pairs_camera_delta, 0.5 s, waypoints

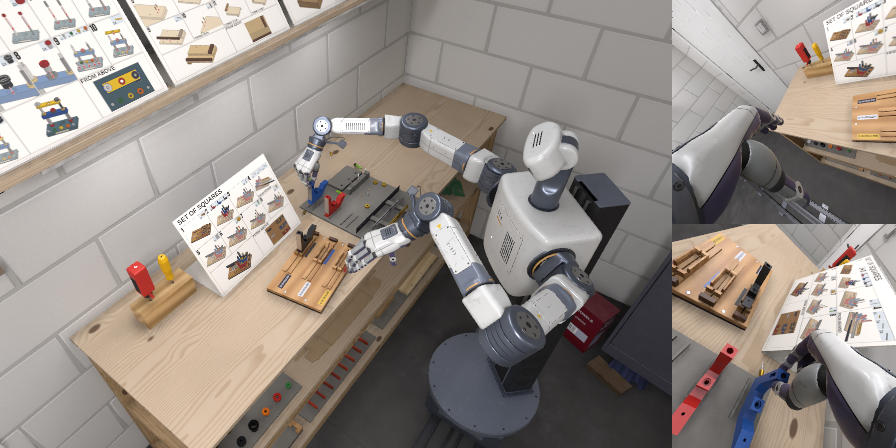R -96 -147 1768, 0 71 70, -59 57 -57, 3, tips 15 33 123, 16 57 124, 7 44 64, -9 41 57, -21 40 52. L 92 97 1211, -16 72 67, 98 2 22, 96, tips 15 12 123, 21 -106 124, 4 -106 125, -13 -107 122, -28 -104 102. Base. Camera 1253, -1 -72 -70

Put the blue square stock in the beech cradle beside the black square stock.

R: position x=+1 y=-13 z=-25 rotation rx=+1.2 ry=-1.2 rz=+1.2 grip=-3 thumb thumb_x=+4 thumb_y=+33 thumb_z=-16 index index_x=+6 index_y=-31 index_z=-18 middle middle_x=+0 middle_y=+1 middle_z=-2 ring ring_x=-1 ring_y=+3 ring_z=-1 little little_x=+0 little_y=+0 little_z=+0 | L: position x=+0 y=+0 z=+0 thumb thumb_x=+0 thumb_y=+0 thumb_z=+0 middle middle_x=+0 middle_y=+0 middle_z=+0 little little_x=+0 little_y=+0 little_z=+0 | base forward=+0 left=+0 turn_left=+0.0
